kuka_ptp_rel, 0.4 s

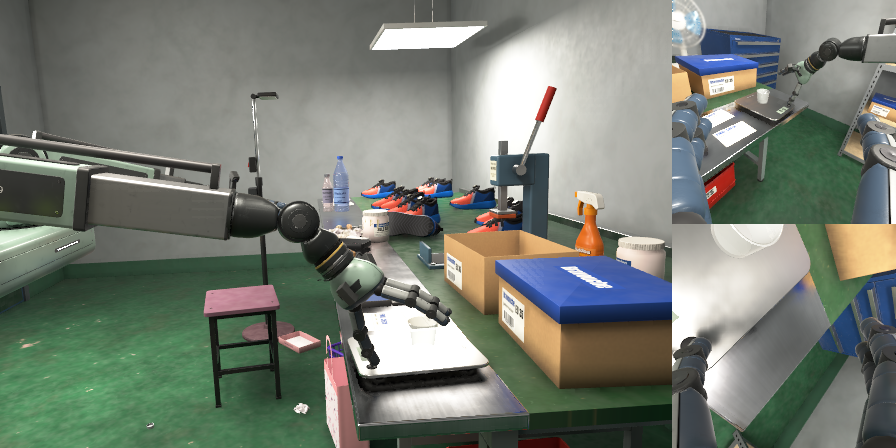R joints -4 79 172 -12 -40 38, 788 -145 82, 65 -8 -76, 66 -42 62, 126, tips 0 -75 146, 12 74 147, -12 74 147. L joints 44 75 56 84 -98 -11, 519 289 236, 57 -82 -7, -82 -57 8, 126, tips 0 75 145, 12 -74 147, -12 -74 147. Torso joints 626. Camera 651 -892 382, 5 99 -16, 100 -5 -4

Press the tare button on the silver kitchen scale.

R: PTP_REL {A1 -0.07, A2 -0.35, A3 1.4, A4 -0.13, A5 0.30, A6 0.19}
